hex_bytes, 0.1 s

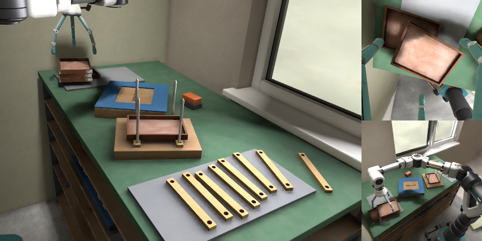R -438 349 1341, 0 100 1, 30 1 -95, 175, tips 0 -95 200, 82 47 199, -82 47 199. Base. Camera 1290, 4 44 90, 100 -8 0

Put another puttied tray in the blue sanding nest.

7F57FC88C8028007E3000800800800800800800800800800800800800
